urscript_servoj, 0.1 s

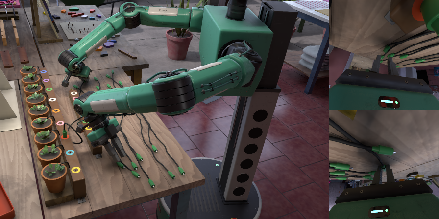R joints 90 11 -119 57 -91 102 -26, 686 -217 16, -22 -61 -76, 94 -33 -1, 12. L joints 103 48 -127 96 -79 101 7, 494 402 48, -51 37 -77, -59 -81 0, 21. Torso joints 592. Camera 465 1272 803, -11 -84 -54, -99 8 8
servoj([1.5713, 0.1904, -2.0789, 1.0031, -1.5907, 1.7831, -0.4526]) # right
rq_move(226) # right
servoj([1.7908, 0.8361, -2.2097, 1.6740, -1.3747, 1.7668, 0.1173]) # left
rq_move(206) # left
set_torso([0.592])

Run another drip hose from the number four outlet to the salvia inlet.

servoj([1.5680, 0.1919, -2.0791, 1.0016, -1.5926, 1.7750, -0.4552]) # right
rq_move(254) # right
servoj([1.7639, 0.8242, -2.2265, 1.6636, -1.3786, 1.7220, 0.1401]) # left
set_torso([0.591])
